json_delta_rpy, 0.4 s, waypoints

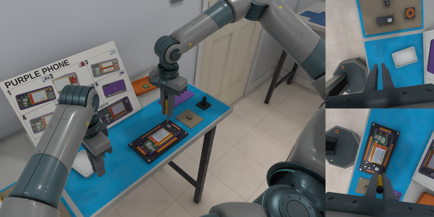R 557 41 928, 0 0 -100, 99 16 0, 14. L 513 372 940, 0 0 -100, 100 -2 0, 13. Base. Camera 83 537 1545, 53 -53 -66, -70 -71 0

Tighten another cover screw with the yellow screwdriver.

{"right": {"position": {"x": 0.4, "y": 0.1, "z": 3.0}, "rotation": {"roll": 0.0, "pitch": 0.0, "yaw": 19.2}, "grip": 0.00}, "left": {"position": {"x": 0.7, "y": 0.1, "z": -0.3}}, "base": {"forward": 0.0, "left": -0.1, "turn_left": 0.0}}
